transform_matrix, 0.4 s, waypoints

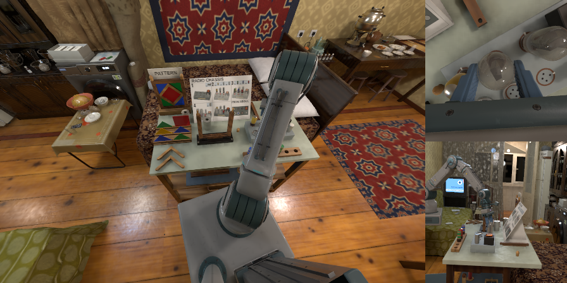R 517 -415 143, 20 -16 -97, -60 -80 1, 46. Base. Camera -7 127 767, 56 -19 -81, -33 -95 0
matrix: 0.776 -0.597 0.205 0.517 -0.574 -0.802 -0.163 -0.415 0.261 0.009 -0.965 0.143; gripper: 0.046
base: 0.000 0.000 0.000

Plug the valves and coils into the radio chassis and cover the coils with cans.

matrix: 0.777 -0.597 0.201 0.516 -0.576 -0.802 -0.159 -0.415 0.256 0.008 -0.967 0.132; gripper: 0.036
